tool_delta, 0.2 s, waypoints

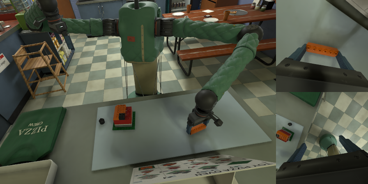R -448 329 818, 0 100 0, -73 0 68, 110. L 257 683 456, 0 100 0, -93 0 -38, 95. Base. Camera 715, -5 66 75, 100 8 0

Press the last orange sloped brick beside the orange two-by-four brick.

R501501500 L470541480500500530490 B500500500
